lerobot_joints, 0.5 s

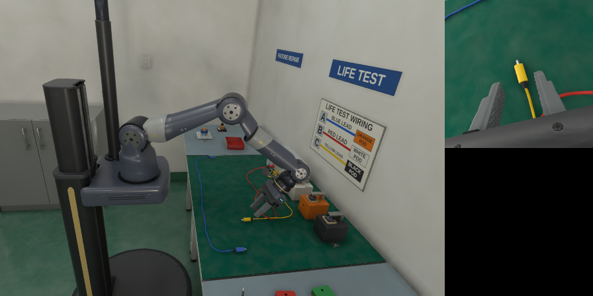R joints 15 73 49 -10 95 167, 506 -164 52, -63 -1 -78, 0 100 -1, 40. Torso joints 544. Base. Camera 184 -938 665, 19 89 -40, 98 -17 8
{"j1.pos": 15.5, "j2.pos": 73.2, "j3.pos": 49.3, "j4.pos": -10.1, "j5.pos": 95.1, "j6.pos": 167.2, "grip.pos": 37, "t1.pos": 544.3, "forward.pos": 0.0, "left.pos": 0.0, "turn_left.pos": 0.0}

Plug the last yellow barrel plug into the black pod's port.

{"j1.pos": 15.1, "j2.pos": 73.8, "j3.pos": 55.6, "j4.pos": -11.6, "j5.pos": 88.0, "j6.pos": 166.9, "grip.pos": 31, "t1.pos": 544.3, "forward.pos": 0.1, "left.pos": -0.1, "turn_left.pos": 0.0}
